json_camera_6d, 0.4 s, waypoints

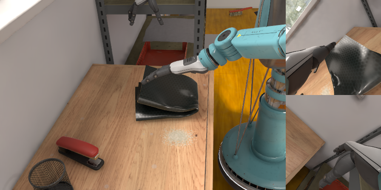R 14 -284 1129, 8 80 60, -98 -6 20, 96, tips 15 -12 123, 21 106 124, 4 106 125. L 102 -14 901, -17 77 62, 98 20 2, 33, tips 65 -96 79, 26 -138 103, 4 -150 105. Camera 1411, -8 -80 -60
{"right": {"position": [0.014, -0.284, 1.129], "rotation": [-0.196, 0.601, -0.775, -0.977, -0.056, 0.204], "gripper": 0.096, "thumb": [0.015, -0.012, 0.123], "index": [0.021, 0.106, 0.124], "middle": [0.004, 0.106, 0.125]}, "left": {"position": [0.102, -0.014, 0.901], "rotation": [0.110, -0.606, 0.788, 0.980, 0.199, 0.016], "gripper": 0.033, "thumb": [0.065, -0.096, 0.079], "index": [0.026, -0.138, 0.103], "middle": [0.004, -0.150, 0.105]}}

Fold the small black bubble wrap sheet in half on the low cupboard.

{"right": {"position": [0.014, -0.284, 1.129], "rotation": [-0.196, 0.601, -0.775, -0.977, -0.056, 0.204], "gripper": 0.096, "thumb": [0.015, -0.012, 0.123], "index": [0.021, 0.106, 0.124], "middle": [0.004, 0.106, 0.125]}, "left": {"position": [0.102, -0.014, 0.901], "rotation": [0.110, -0.606, 0.788, 0.980, 0.198, 0.016], "gripper": 0.096, "thumb": [0.017, 0.011, 0.124], "index": [0.021, -0.107, 0.124], "middle": [0.004, -0.110, 0.126]}}
